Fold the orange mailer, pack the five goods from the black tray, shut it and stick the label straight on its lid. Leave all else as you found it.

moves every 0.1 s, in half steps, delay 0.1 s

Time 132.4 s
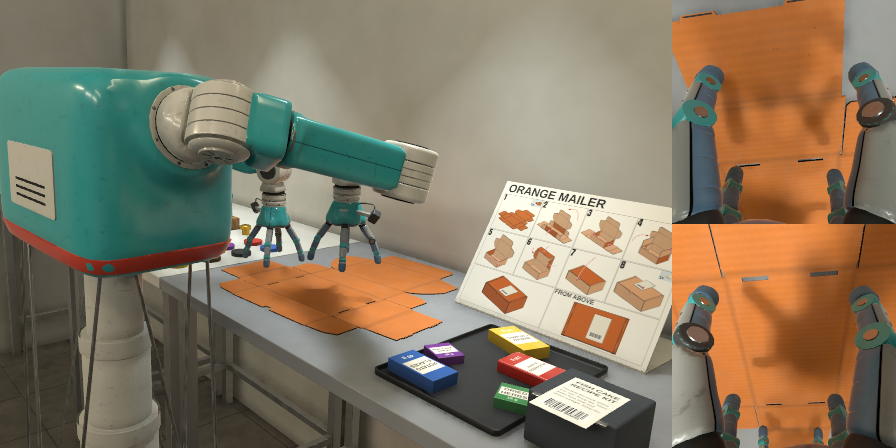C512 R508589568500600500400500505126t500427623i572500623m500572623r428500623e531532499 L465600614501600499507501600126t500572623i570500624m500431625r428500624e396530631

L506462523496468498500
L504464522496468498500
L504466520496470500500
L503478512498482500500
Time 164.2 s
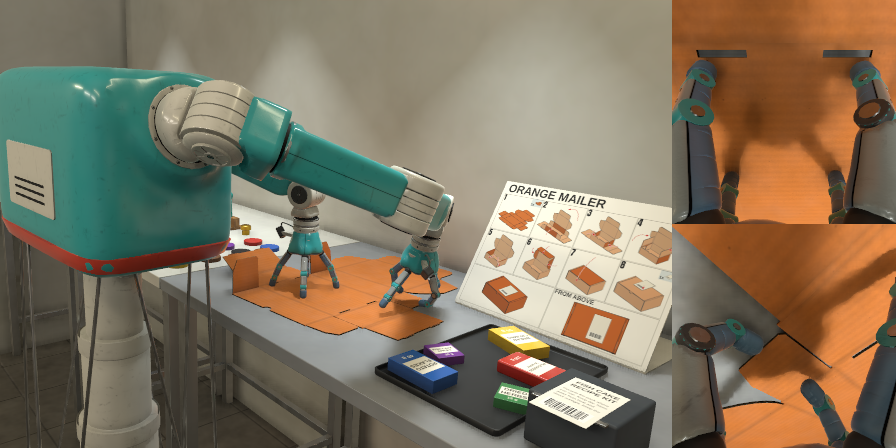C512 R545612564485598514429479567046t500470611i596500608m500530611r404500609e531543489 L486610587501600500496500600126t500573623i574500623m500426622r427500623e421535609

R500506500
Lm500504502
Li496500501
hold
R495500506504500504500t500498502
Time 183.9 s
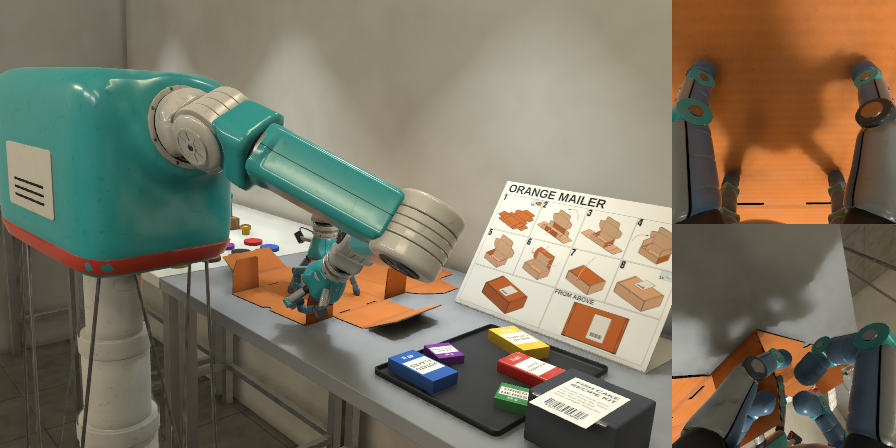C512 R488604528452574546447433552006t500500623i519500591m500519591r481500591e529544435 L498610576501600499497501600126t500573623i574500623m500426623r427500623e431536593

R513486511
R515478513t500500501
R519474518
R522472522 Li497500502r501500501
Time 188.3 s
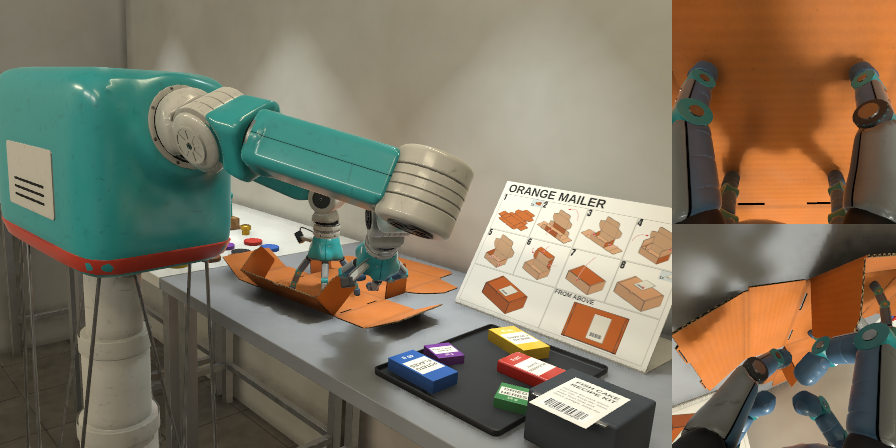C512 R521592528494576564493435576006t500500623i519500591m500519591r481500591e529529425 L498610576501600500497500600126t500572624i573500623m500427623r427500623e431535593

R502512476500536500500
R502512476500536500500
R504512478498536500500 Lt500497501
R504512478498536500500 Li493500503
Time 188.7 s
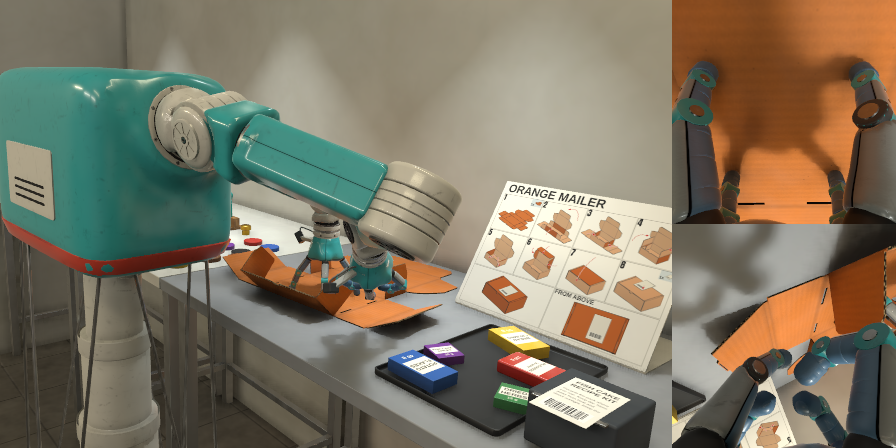C512 R521595523511577563514436575006t500500623i519500591m500519591r481500591e525534420 L498610576501600500497500600126t500572624i573500623m500427623r428500623e431535593

R502512476500536500500 Lr504500502
R502512476500536500500
R502510478498536500500 Lt500497501
R504512480498536500500 Lm500510504r504500502
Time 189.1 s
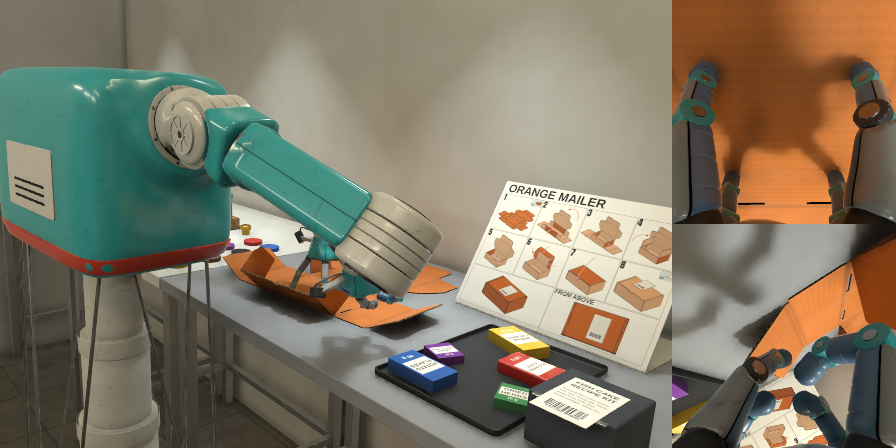C512 R522597518527577558533436570006t500500623i519500591m500519591r481500591e519542417 L498610576501600500497500600126t500572623i573500623m500427623r428500623e431535593

R504516480500534500500
R505528488500526500500
R506544501498516500500 Li492500502
R511550511498508500500 Lm500510503
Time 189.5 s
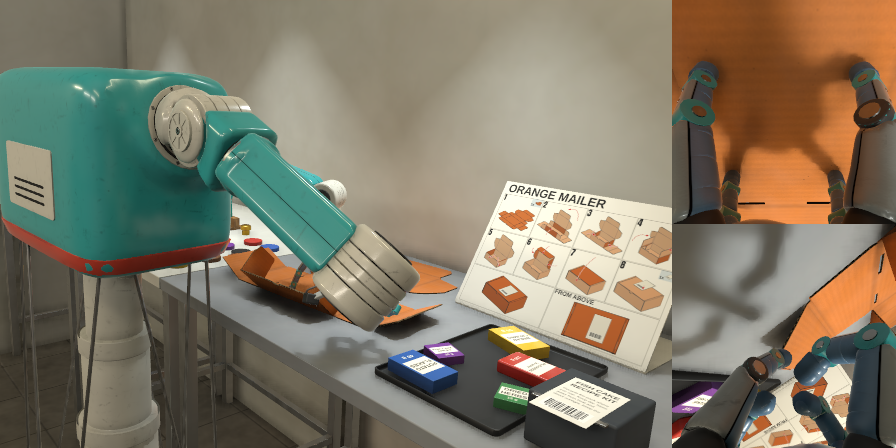C512 R523602514539577550548437561006t500500623i519500591m500519591r481500591e513552416 L498610576501600499497501600126t500572623i573500623m500427624r428500623e431535593

R516544519
R524530526
R529512533
R520502530 Lr503500501
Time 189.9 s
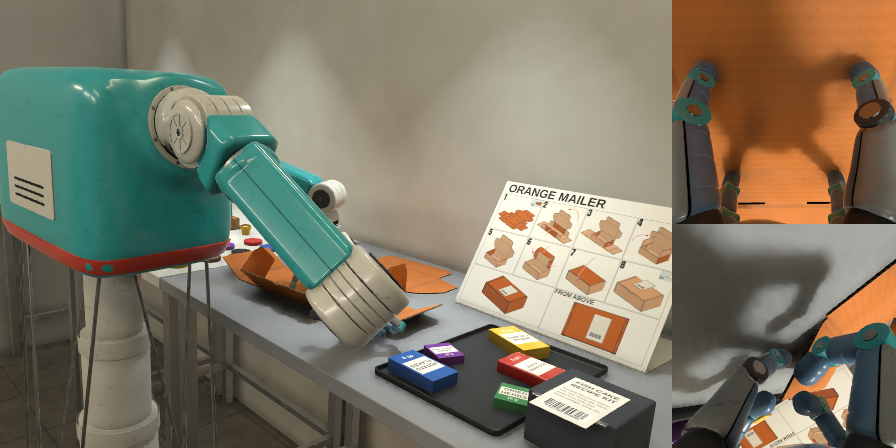C512 R527611519540578548549437560006t500500623i519500591m500519591r481500591e511560421 L498610576501600499497501600126t500573623i573500623m500427623r428500623e431535593

R502498522
R486498519502500502500e502510518 Li493500503
R476498524504500504500 Lt500497500
R474496526507500507500
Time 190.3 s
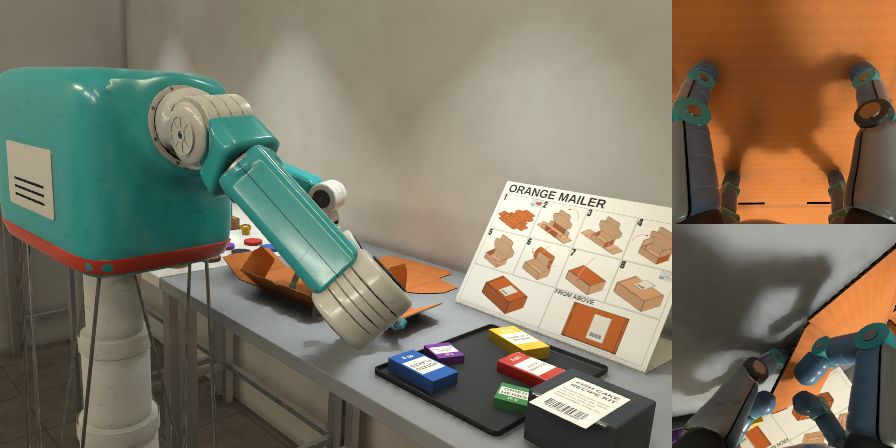C512 R527611524540578549549437560006t500500623i519500591m500519591r481500591e513562426 L498610576501600499497501600126t500573623i573500623m500427623r428500623e431535593

R476496524509500509500
R480496518509500511500 Lt500498501
R485494517511500513500
R489494511511500511500
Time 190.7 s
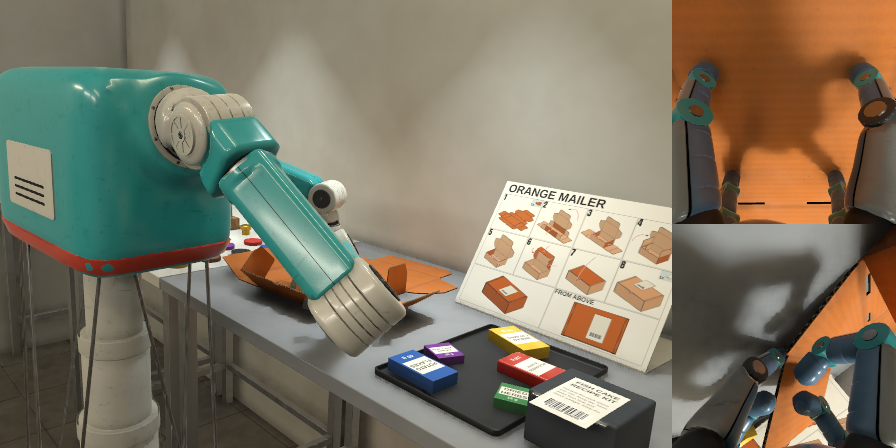C512 R521610529534577554554437556007t500499624i519500591m500519591r481500591e511565428 L498610576501600499497501600126t500572623i573500623m500427623r427500623e431535593

hold
Rt500502499
hold
hold
R496494502514502503500
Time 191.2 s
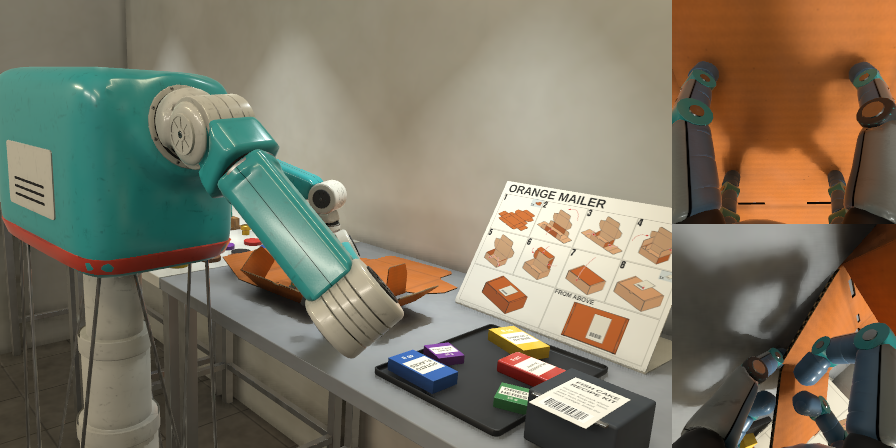C512 R520610530532576557556437553007t500499624i519500591m500519591r481500591e511566427 L498610576501600499497501600126t500572623i573500623m500427623r427500623e431535593

R492488503528504502500t500502499
R490486505534506499500
R490484505534506497500 Lt500499502
R488482505532508497500
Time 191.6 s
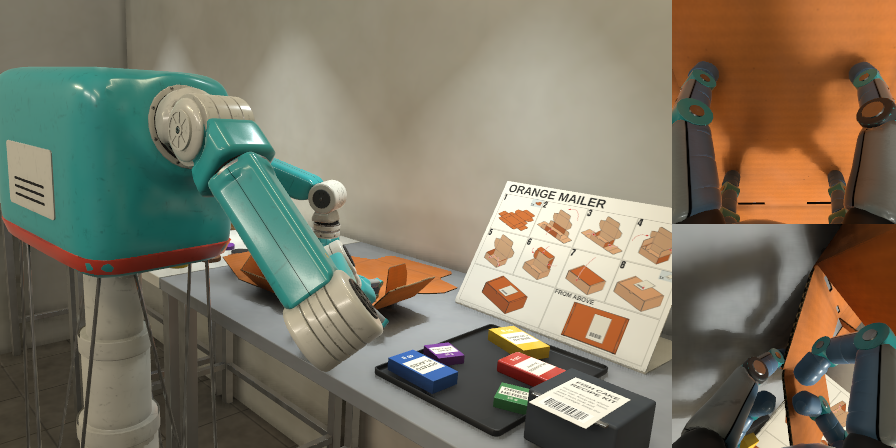C512 R519608531533564570558428538006t500500623i519500591m500519591r481500591e504568422 L498610576501600499497501600126t500572623i573500623m500427623r427500623e431535593

R487480507532510497500t500502499 Lt500499501m500510503
R487478507536512497500
R485476509538512497500t500502498
R481474514531512493500t500503498
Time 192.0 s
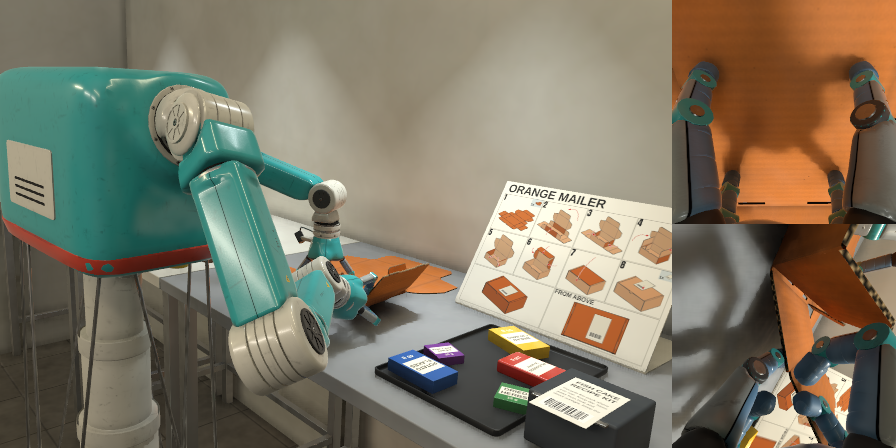C512 R516603532540543581558420514007t500499624i519500591m500520591r481500591e489575418 L498610576501600500497500600126t500573624i572500623m500428623r428500623e431535593

R476472522521510490500
R472474526511506493500
R472480526t500504497 Lt500499500
R472484528t500504497e490514523 Lr502500502
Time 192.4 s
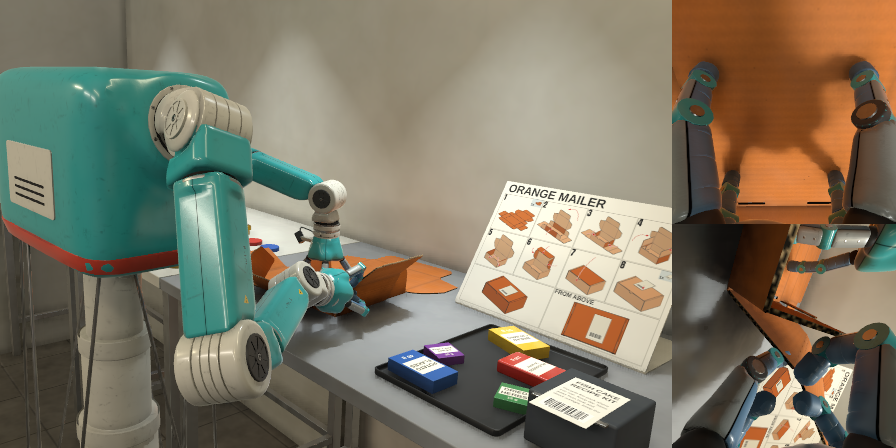C512 R512598537547531582554416500007t500499624i519500591m500520591r481500591e472583421 L498610576501600500497500600126t500573624i572500623m500427623r428500623e431535593

R476490524t500504498e494512520
R495498506e502502502
R517506487t500503499e514490483 Lr503500501
R530514475498498504500t500501499 Li494500502
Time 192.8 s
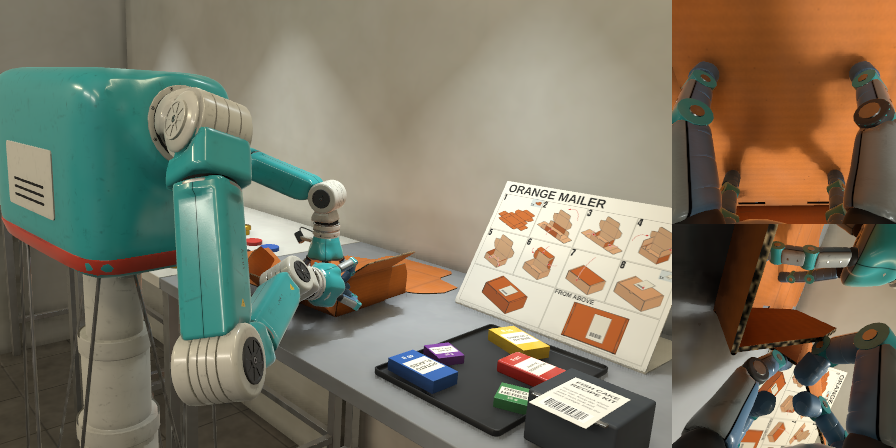C512 R509597539547530583554416500004t500502622i519500591m500519591r481500591e470585424 L498610576501600500497500600126t500573623i572500623m500428623r427500624e431535593

R534520473493496507500t500501500
R534530475487490511500 Lr503500500
R532536473481486514500t500500501 Lm500509504
R526520452481488510500t500499501
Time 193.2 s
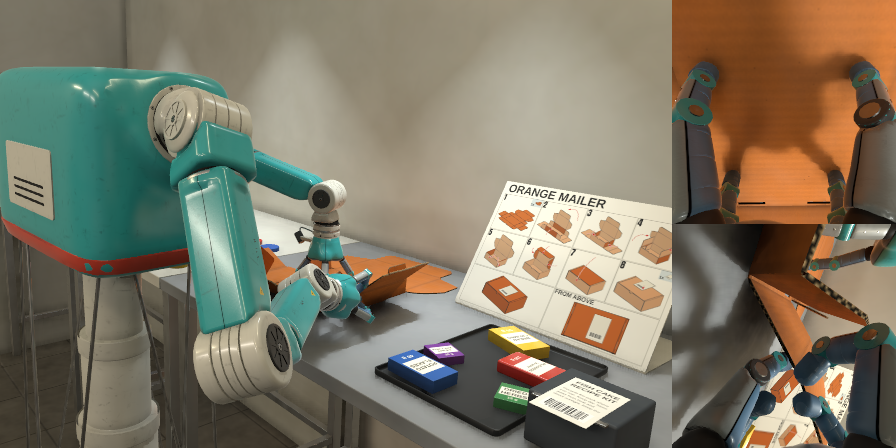C512 R516603532540540583559420510003t500503622i519500591m500519591r481500591e484576416 L498610576501600499497501600126t500573623i572500623m500428623r427500623e431535593

R518496431486492505500t500498501
R516476433482488498500 Lt500498500
R521464448476482496500t500498500 Lm500509503r502500501
R525460462474480494500t500499500
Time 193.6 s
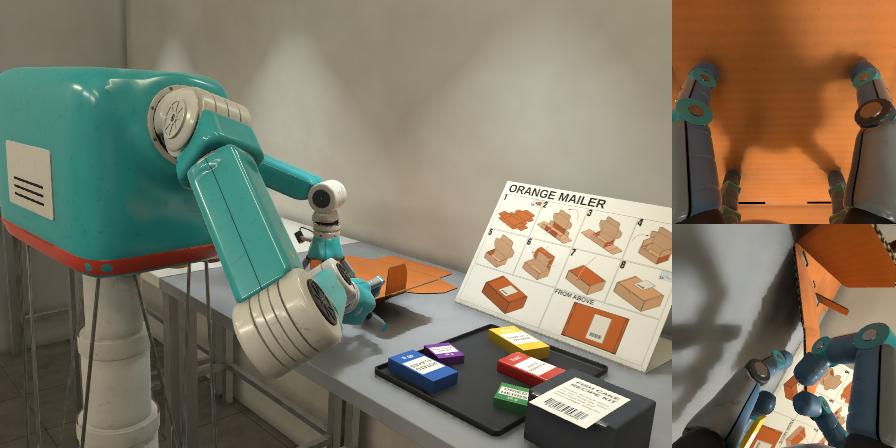C512 R519601519533550580558422524005t500501623i519500591m500519591r481500591e492563407 L498610576501600499497501600126t500573623i572500623m500428624r428500623e431536593

R527460468474480494500
R526466474477478490500
R526472482481476486500
R525478492485476485500 Lt500498501
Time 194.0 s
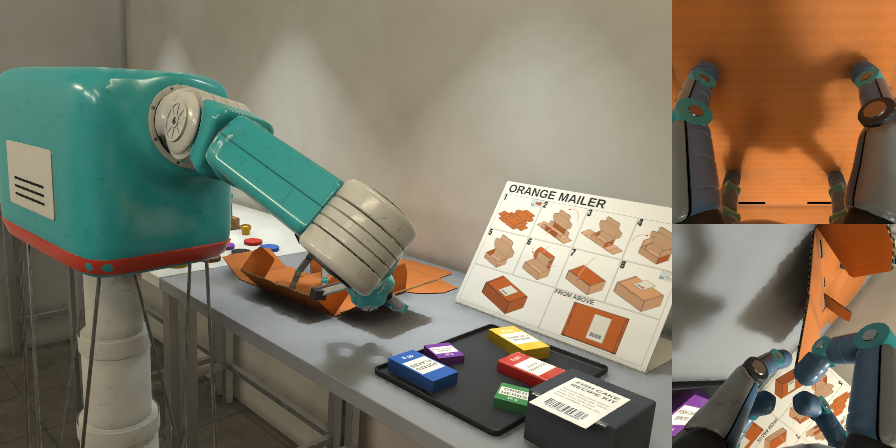C512 R525594513525562575548425546006t500500623i519500591m500519591r481500591e510538405 L498610576501600499497501600126t500573622i572500623m500428624r427500623e431536593

R526484500489474483500 Li495500502m500508502
R526488506494472479500
R525490508494472479500 Lr503500502
R525492510494474479500
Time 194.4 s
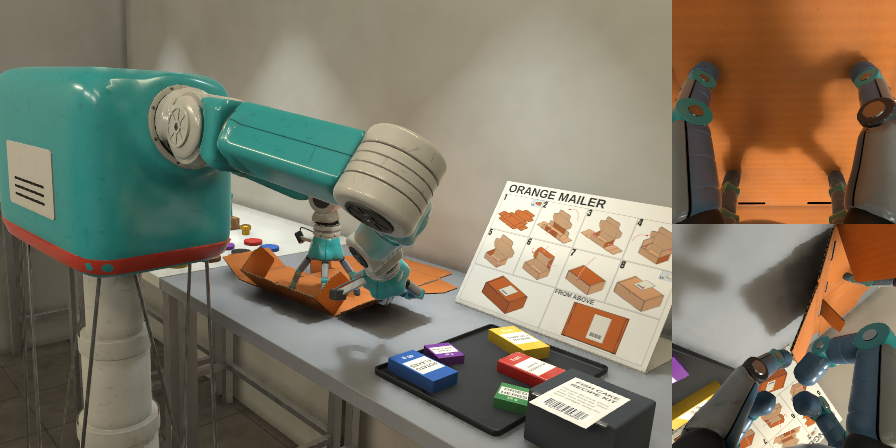C512 R530591513519564575527423559006t500500623i519500591m500519591r481500591e518523408 L498610576501600499497501600126t500573623i573500623m500428623r427500623e431535593

R527490510496472478500 Lm500508503
R525492510496472478500 Lt500498501
R525492508494474479500
R516494505497484488500
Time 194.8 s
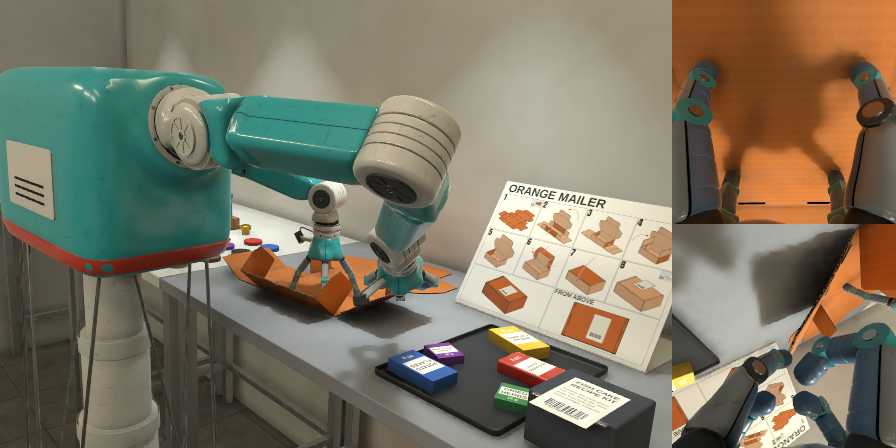C512 R535589515514564576501424564006t500500623i519500591m500519591r481500591e522516413 L498610576501600499497501600126t500573623i573500623m500428623r427500623e431535593

R506496503 Lt500498501
Li495500503r503500501
hold
Rt500504496i492500502
Rt500493501 Lt500498501
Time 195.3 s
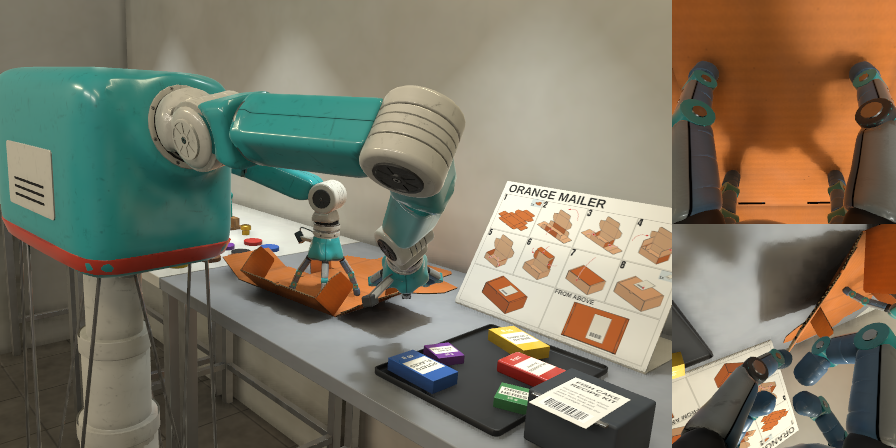C512 R536588515513564576495424565006t500500623i519500591m500519591r481500591e524514415 L498610576501600499497501600126t500573623i573500624m500428623r427500623e431535593

Rt500484504i492500502
Rt500484504i492500502 Li495500501m500507503
Rt500484502i492500501
Rt500484501i492500501 Lt500498501
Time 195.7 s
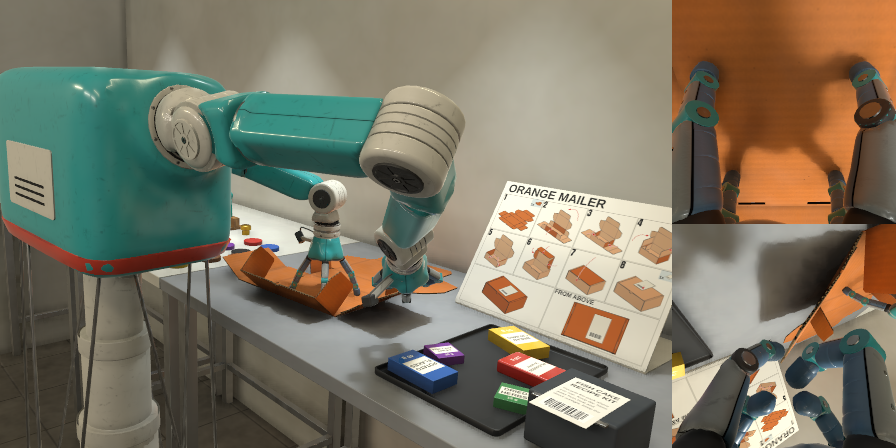C512 R536588515513564576495424565017t500489625i511500594m500519591r481500591e524514415 L498610576500600500497501600126t500572623i573500624m500428623r427500623e431535592

Rt500484500i492500501 Li495500501m500507503
Rt500484499i492500500
Rt500487498i492500500 Lr503500501
Rt500493498i493500501 Li495500502
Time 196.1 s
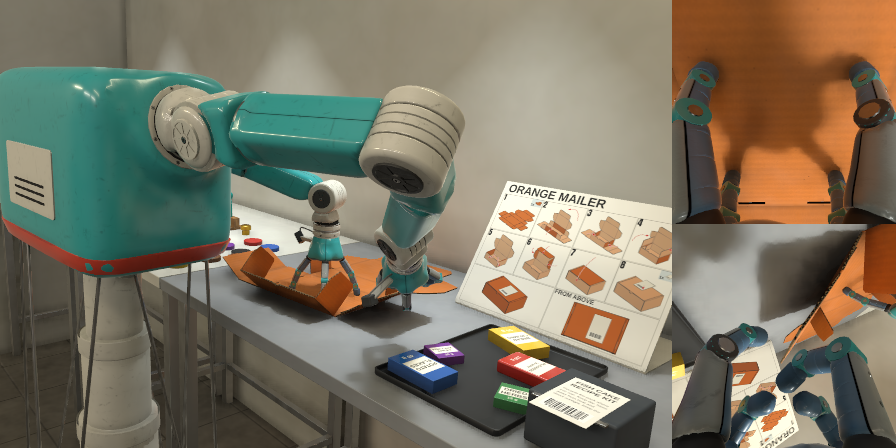C512 R536588515513564576496424565036t500470625i501500596m500519591r481500591e524514415 L498610576501600499497501600126t500573623i572500623m500428623r427500623e431535593

Rt500499497i496500502
Rt500503497i498500504
Rt500505497i500500505
Rt500490499i493500500
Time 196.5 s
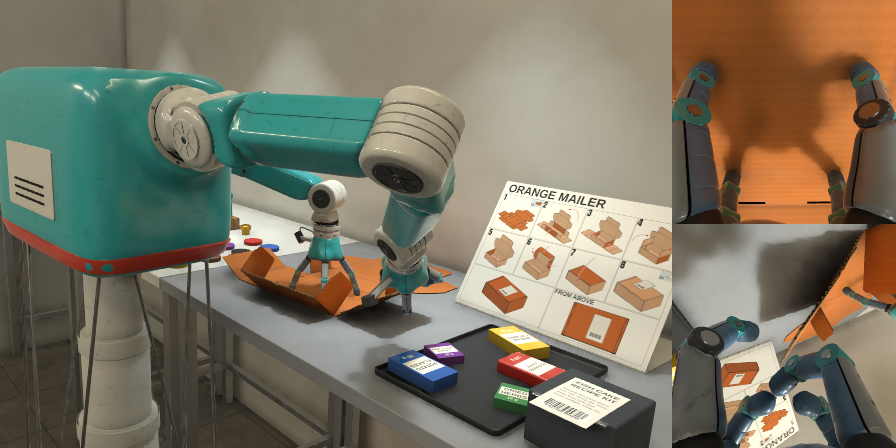C512 R536588515513564576496424565041t500465622i495500598m500519591r481500591e524514415 L498610576501600499497501600126t500573623i573500623m500428624r427500623e431535593

Rt500503498i501500506
Rt500504499i503500507
Ri506500508
Ri505500507 Lm500506502
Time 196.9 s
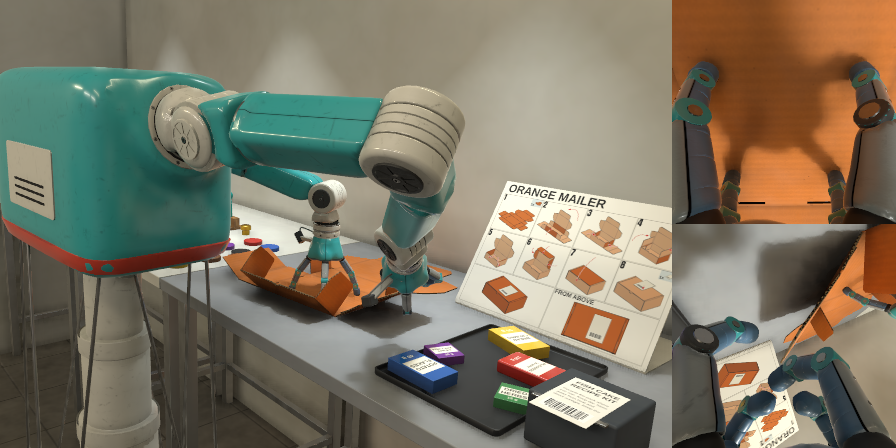C512 R536588515513564576496424565040t500466620i495500604m500519591r481500591e524514415 L498610576501600499497501600126t500573623i573500623m500428624r427500623e431535593

Rt500500501i504500506
Rt500499501i504500506
Rt500498501i504500506
Ri504500505
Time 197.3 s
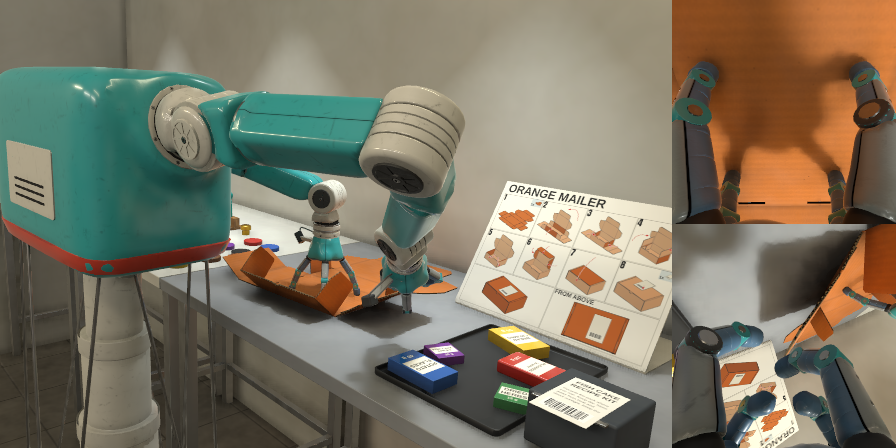C512 R536588515513564576496424565038t500468621i500500612m500519591r481500591e524514415 L498610576501600499497501600126t500573623i573500623m500428623r427500623e431535593

Ri504500505
Ri505500505 Li495500503
Ri505500505
Ri505500505
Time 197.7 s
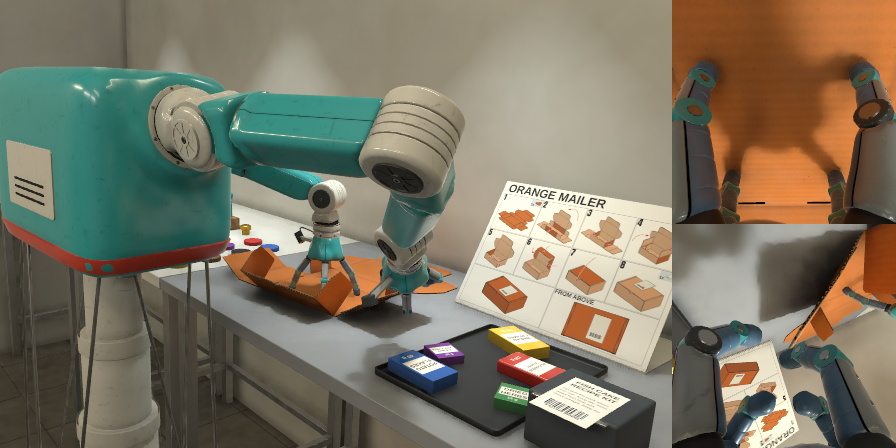C512 R536588515513564576496424565039t500467621i505500619m500519591r481500591e524514415 L498610576501600499497501600126t500573623i573500623m500428623r427500623e431535593

Rt500493501 Li495500502
Rt500500501
Rt500501500
hold
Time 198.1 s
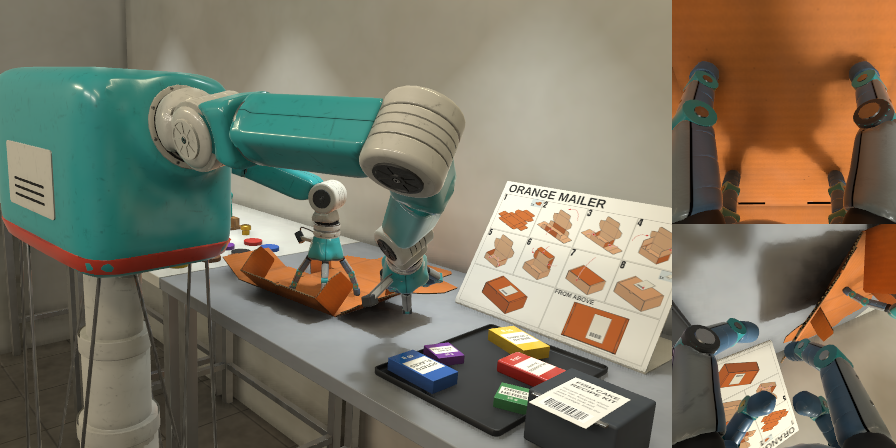C512 R536588515513564576496424565043t500463622i510500623m500519591r481500591e524514415 L498610576501600499497501600126t500573623i573500624m500428623r427500623e431535593

Lt500499500i495500501
Rt500499500
Rt500498501 Lm500505502
Rt500497502
Rt500498501
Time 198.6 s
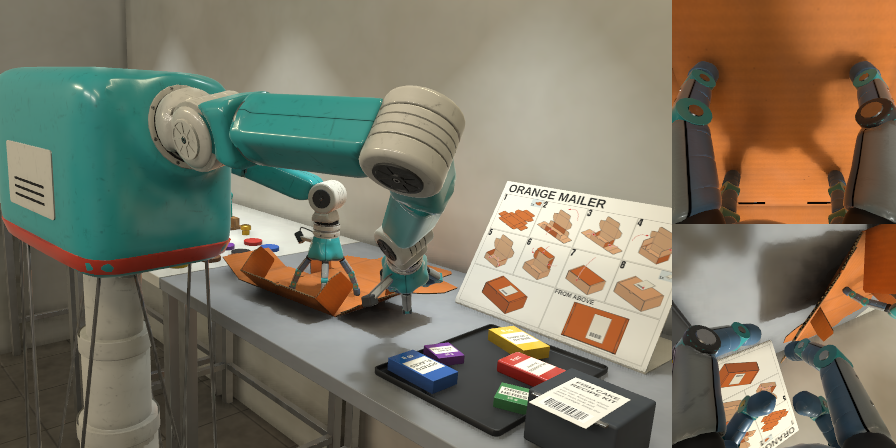C512 R536588515513564576496424565041t500465622i510500624m500519591r481500591e524514415 L498610576501600499497501600126t500573623i573500623m500428623r427500623e431535593

hold
Lt500498501
hold
Li495500502
R504498502498498500500 Lt500497501
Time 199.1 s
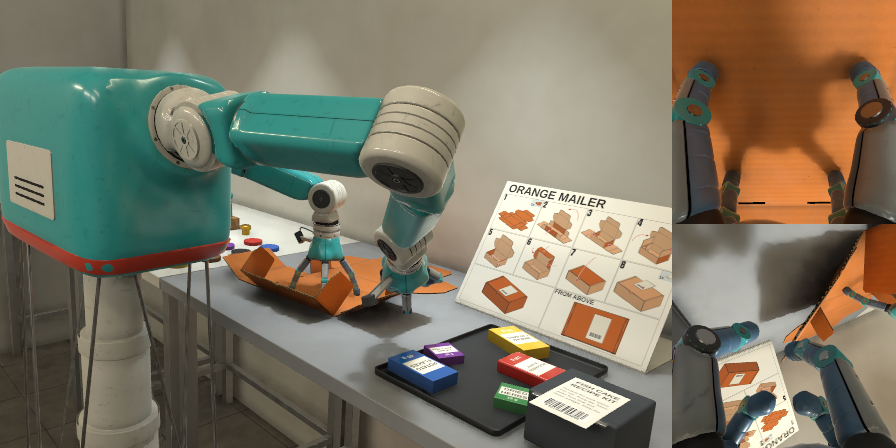C512 R536588515513564576496424565042t500464623i510500624m500519591r481500591e524514415 L498610576501600499497501600126t500573623i573500623m500428623r427500623e431535593

R507494511499488490500
R512490519502476482500
R514490521502470478500
R516488521502470476500 Lt500497502
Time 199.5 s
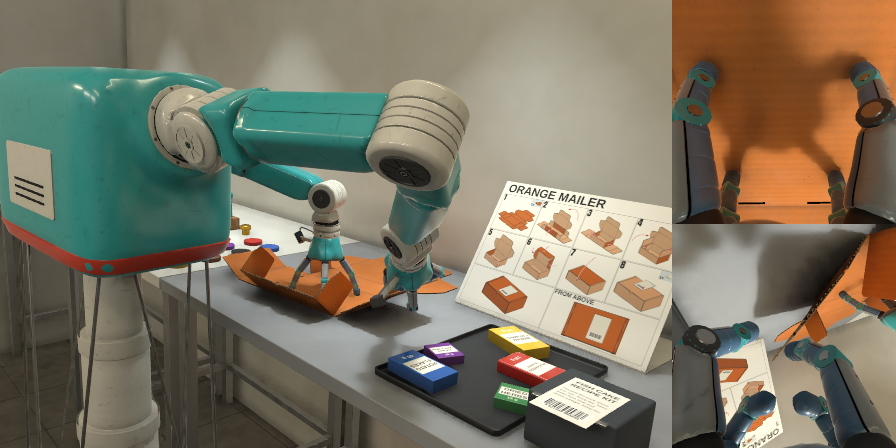C512 R538587518509563577481425563042t500464623i510500624m500519591r481500591e526512417 L498610576501600499497501600126t500573623i573500623m500427623r427500623e431535593

R516488521502472478500 Lt500496502
R516488521502472478500 Li495500503
R514488523502470476500
R514488523502470478500
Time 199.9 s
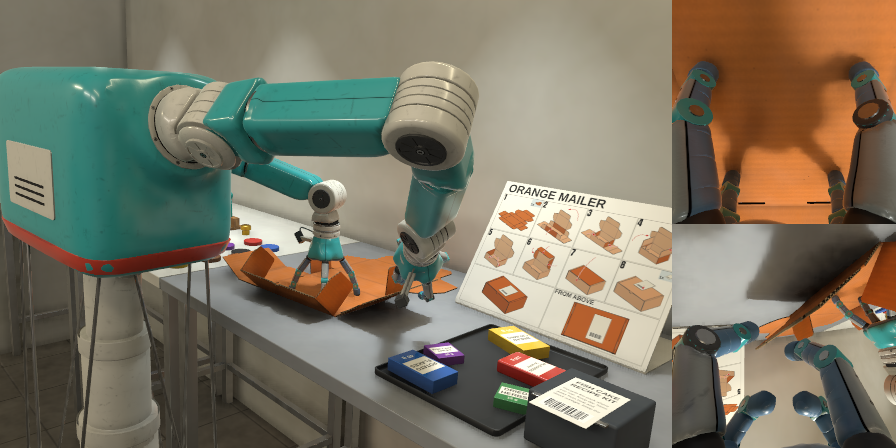C512 R541585523503561579455430555042t500464623i510500624m500519591r481500591e529507424 L498610576501600499497501600126t500572624i573500623m500427623r427500623e431535593

R514488521502470478500 Lt500497501i495500502
R514488521502470478500
R514490521500472478500
R516488523500472476500
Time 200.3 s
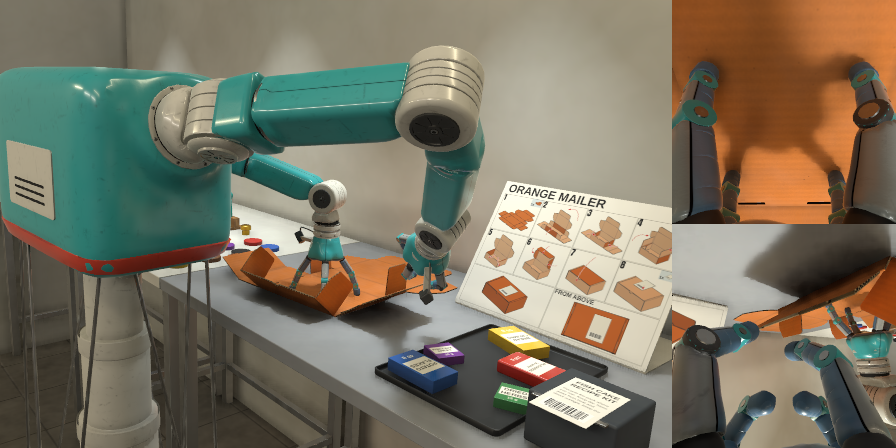C512 R543583527495560580433439541042t500464623i510500624m500519591r481500591e533502432 L498610576501600500497500600126t500572623i573500624m500427623r427500623e431535593

R514488523502470476500
R514488521502470478500 Lt500498501i495500501
R516488521502472478500 Lr502500501
R516488523502472478500
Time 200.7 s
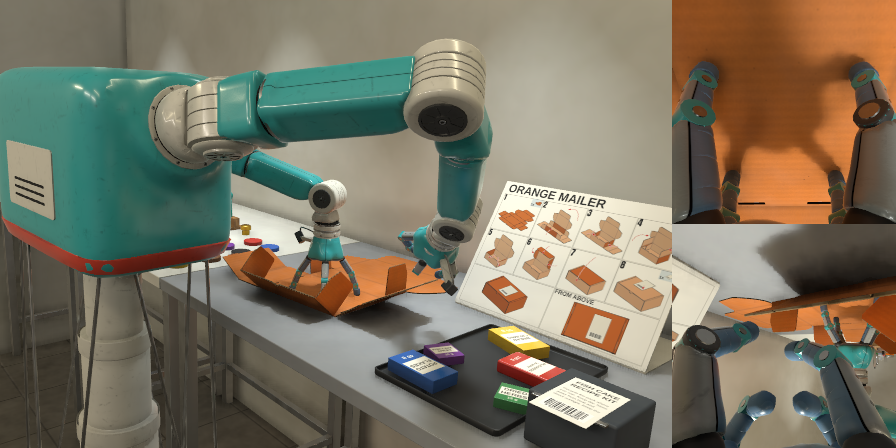C512 R546580532487560579416451524042t500464623i510500624m500519591r481500591e535500438 L498610576501600499497501600126t500572623i573500623m500427623r427500623e431535593

R514488523502470478500 Lm500505501
R514488525502470476500
R516492527502472476500
R514494529502472478500 Lt500498500
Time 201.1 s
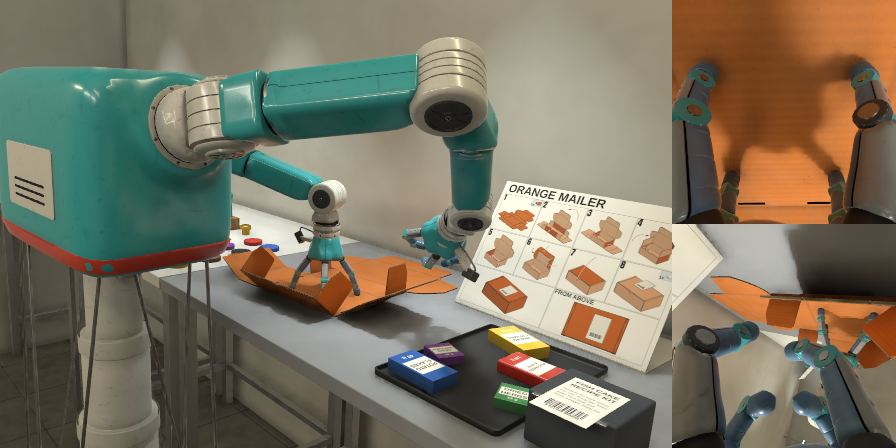C512 R549578537481562576406467503042t500464623i510500624m500519591r481500591e537499444 L498610576501600500497500600126t500573623i573500623m500427622r427500623e431535593

R513496533500470478500 Lt500499500m500505502r503500501
R513498537500470476500 Lm500505503
R513502539502472476500
R512502541502472478500
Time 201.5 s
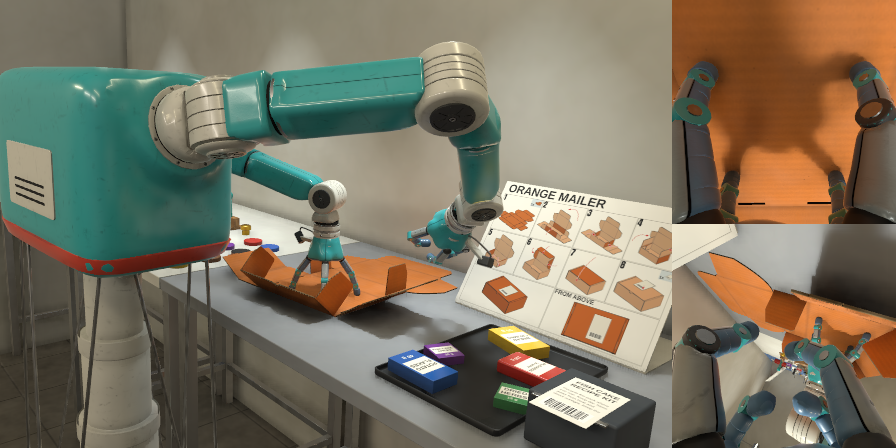C512 R552578545475565572403484481042t500464623i510500624m500519591r481500591e539499453 L498610576501600500497501600126t500573623i573500623m500427623r427500623e431535593

R512504541502470478500
R512504543502470476500
R512504543502472476500
R512502545502472478500
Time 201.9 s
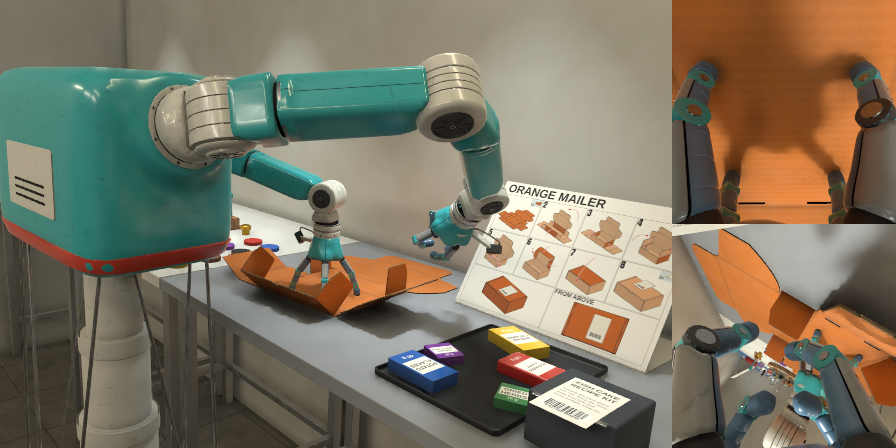C512 R554579554471569567408500460042t500464623i510500624m500519591r481500591e541502463 L498610576501600499497501600126t500573623i573500623m500427623r427500623e431535593

R512504543502470478500
R512506543502470478500 Lt500498501
R510506543502472476500 Li495500503
R509506541502474478500
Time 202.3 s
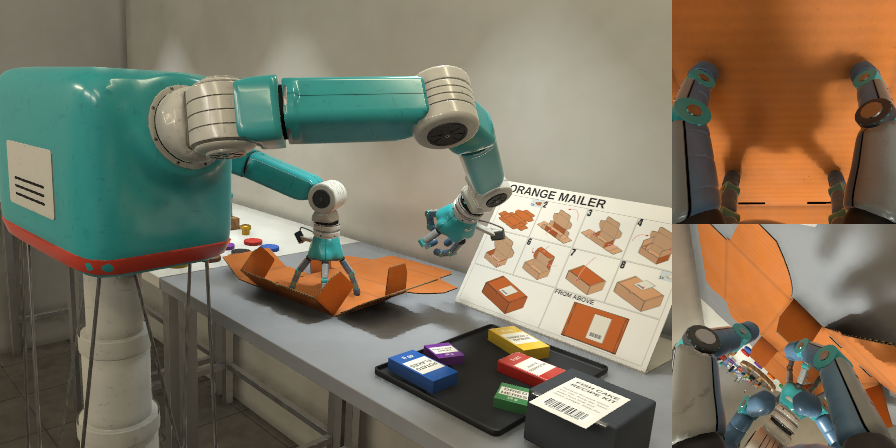C512 R556580563469573561421515441042t500464623i510500624m500519591r481500591e540505475 L498610576501600499497501600126t500573623i573500623m500427623r427500623e431535593

R506502527501484488500
Li495500502
R502498500500500498500
Lt500498501
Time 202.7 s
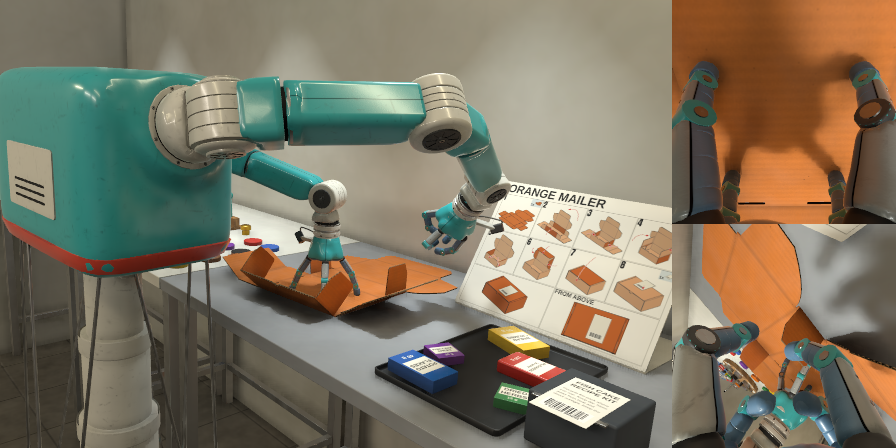C512 R557581567468575558429521433042t500464623i510500624m500519591r481500591e539508482 L498610576501600499497501600126t500573623i573500624m500427623r427500623e431535593

hold
hold
Li495500501
R502498498
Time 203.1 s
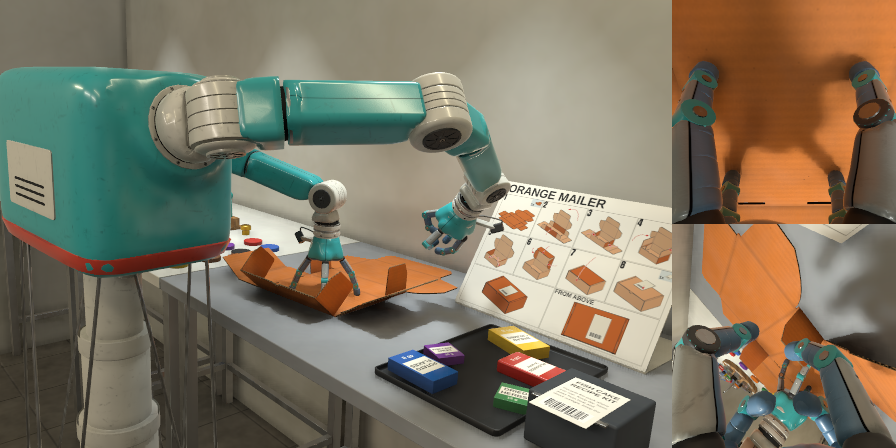C512 R557581567469575558429522434042t500464623i510500624m500519591r481500591e539508482 L498610576501600499497501600126t500573623i573500624m500427623r427500623e431535593

Lm500504501
hold
hold
R496516524500494496500
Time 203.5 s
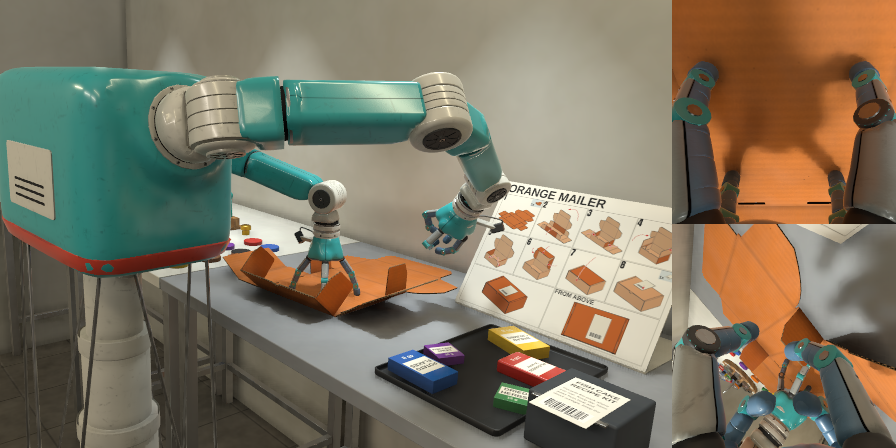C512 R557581567469575558429522434042t500464623i510500624m500519591r481500591e539507481 L498610576501600500497500600126t500573623i573500623m500427623r427500623e431535593

R488536547501488492500
R475554560501492494500
R469562560 Li495500502
R465560555500500498500 Lt500499500m500505502
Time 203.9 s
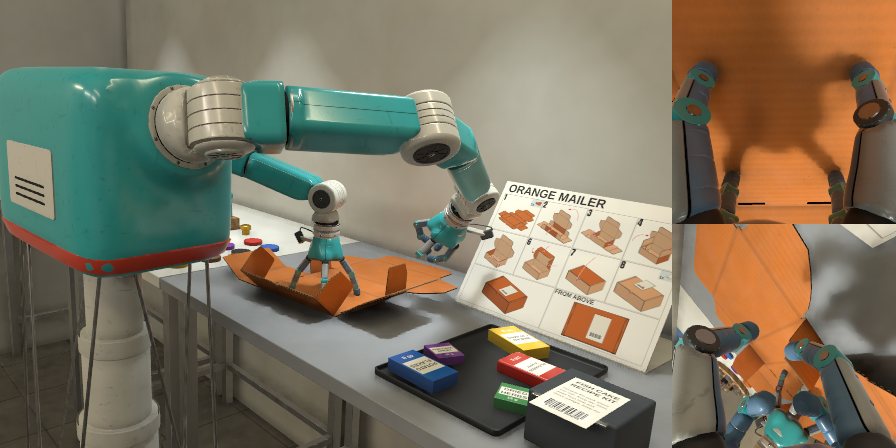C512 R554589577469576557433525430042t500464623i510500624m500519591r481500591e537514490 L498610576501600500497500600126t500573623i573500623m500427623r427500623e431535593

R464548547
R464532539
R467520529 Lm500505503
R475512514 Li495500503
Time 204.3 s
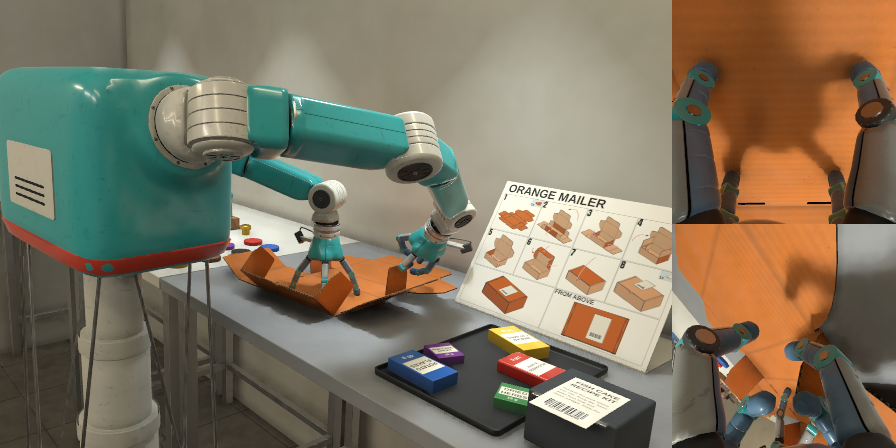C512 R546599587469576557433525430042t500464623i510500624m500519591r481500591e533522500 L498610576501600500497501600126t500573623i573500623m500427623r427500623e431535593

R484508497
R489506489
R489506487 Lt500498501
R489502487 Li495500502
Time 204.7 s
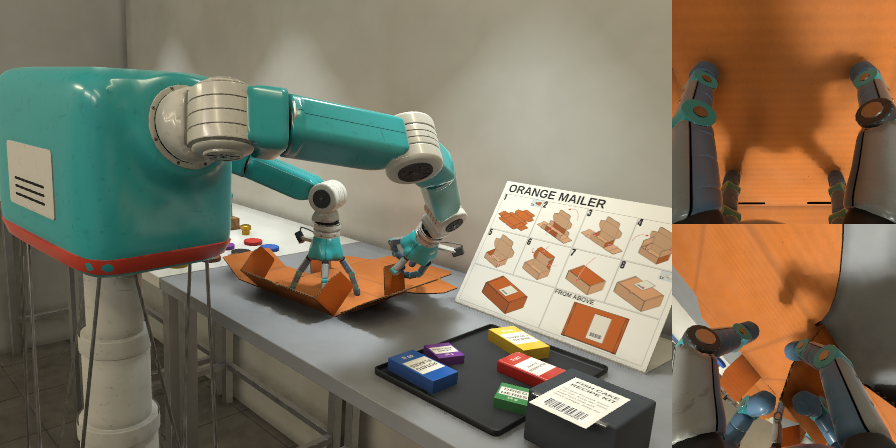C512 R542601586470576557433526430042t500464623i510500624m500519591r481500591e533523500 L498610576501600499497501600126t500573623i573500624m500427624r427500623e431535593

R485496485i500500499 Lr503500502
R483490483 Lm500505501
R482484480i502500499 Lt500497501
R478482476i503500500 Li495500501
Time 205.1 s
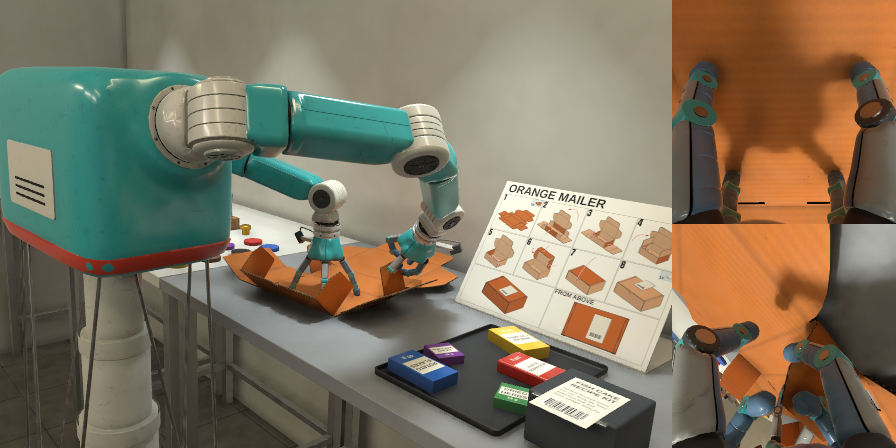C512 R541599584470576558433527431042t500464623i509500622m500519591r481500591e534519497 L498610576501600499497501600126t500573623i573500624m500427623r427500624e431535593

R472480472i504500502 Lr503500501
R469482469502498498500
R467488467509498493500i503500503 Li494500502
R467494463511498491500i501500503
